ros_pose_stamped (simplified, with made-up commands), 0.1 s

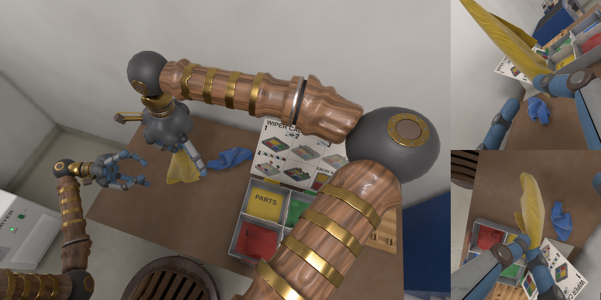R 538 -16 478, -1 1 -100, 91 -42 -1, 0, tips 0 -4 181, 115 0 177, -2 11 184, -115 0 177. L 501 146 270, 30 -95 -1, -95 -30 0, 32, tips 0 26 179, 140 0 163, 0 -25 178, -147 0 157. Base. Camera 257 -259 1090, 45 15 -88, 31 -95 0
right_pose: {position: {x: 0.5377, y: -0.0158, z: 0.4781}, orientation: {x: -0.844, y: -0.537, z: 0.001, w: 0.004}}
right_gripper: {position: 0.0000}
right_thumb: {thumb_x: 0.0000, thumb_y: -0.0042, thumb_z: 0.1808}
right_index: {index_x: 0.1155, index_y: -0.0004, index_z: 0.1771}
right_middle: {middle_x: -0.0016, middle_y: 0.0112, middle_z: 0.1840}
right_ring: {ring_x: -0.1154, ring_y: 0.0000, ring_z: 0.1773}
left_pose: {position: {x: 0.5015, y: 0.1464, z: 0.2700}, orientation: {x: 0.572, y: -0.420, z: 0.569, w: 0.417}}
left_gripper: {position: 0.0319}
left_thumb: {thumb_x: 0.0000, thumb_y: 0.0261, thumb_z: 0.1785}
left_index: {index_x: 0.1396, index_y: 0.0003, index_z: 0.1631}
left_middle: {middle_x: 0.0003, middle_y: -0.0254, middle_z: 0.1783}
left_ring: {ring_x: -0.1467, ring_y: 0.0000, ring_z: 0.1569}
base: {forward: 0.0000, left: 0.0000, turn_left: 0.000}

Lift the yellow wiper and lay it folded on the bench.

right_pose: {position: {x: 0.5442, y: -0.0166, z: 0.4785}, orientation: {x: -0.877, y: -0.480, z: -0.002, w: 0.002}}
right_thumb: {thumb_x: 0.0000, thumb_y: 0.0297, thumb_z: 0.1563}
right_index: {index_x: 0.1162, index_y: -0.0004, index_z: 0.1768}
right_middle: {middle_x: 0.0001, middle_y: -0.0418, middle_z: 0.1424}
right_ring: {ring_x: -0.1161, ring_y: 0.0000, ring_z: 0.1769}
left_pose: {position: {x: 0.4965, y: 0.1290, z: 0.2734}, orientation: {x: 0.592, y: -0.391, z: 0.588, w: 0.389}}
left_gripper: {position: 0.0334}
left_thumb: {thumb_x: 0.0000, thumb_y: 0.0264, thumb_z: 0.1787}
left_index: {index_x: 0.1426, index_y: 0.0003, index_z: 0.1601}
left_middle: {middle_x: 0.0003, middle_y: -0.0272, middle_z: 0.1784}
left_ring: {ring_x: -0.1464, ring_y: 0.0000, ring_z: 0.1578}
